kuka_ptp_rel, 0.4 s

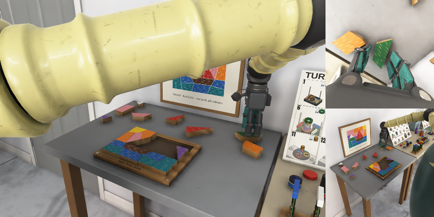R joints 111 49 46 77 -69 -67 88, 850 -490 52, 0 1 -100, 94 34 0, 54. Torso joints 654. Base. Camera 0 -597 455, 81 45 -38, 48 -87 -1

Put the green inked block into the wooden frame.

PTP_REL {A1 -0.79, A2 -0.24, A3 -0.41, A4 -0.21, A5 0.07, A6 1.09, A7 -0.09}
